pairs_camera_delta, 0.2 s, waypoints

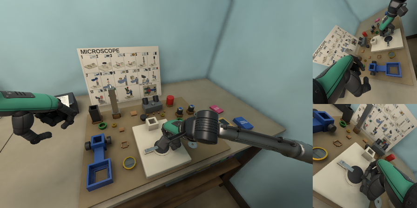R 49 152 460, -4 79 61, -43 -56 70, 1, tips 18 34 106, 19 57 108, 6 45 62, -10 43 55, -22 42 51. L -253 74 304, -5 80 60, -56 48 -67, 10, tips 17 -29 107, 18 -65 108, 6 -43 74, -10 -40 66, -22 -39 59. Base. Head -14 26. Camera 439, 5 -79 -61

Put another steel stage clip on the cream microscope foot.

R: position x=-1 y=+4 z=+3 grip=-1 thumb thumb_x=+1 thumb_y=+6 thumb_z=-3 index index_x=+1 index_y=-5 index_z=-3 middle middle_x=+0 middle_y=+0 middle_z=+0 ring ring_x=+0 ring_y=+0 ring_z=+0 little little_x=+1 little_y=+0 little_z=+0 | L: position x=+0 y=+0 z=+0 grip=-1 thumb thumb_x=+0 thumb_y=+0 thumb_z=+0 index index_x=+0 index_y=+0 index_z=+0 middle middle_x=+0 middle_y=+0 middle_z=-1 little little_x=+1 little_y=+0 little_z=-1 | base forward=+0 left=+0 turn_left=+0.0 | head pan=+0.1 tilt=+0.0
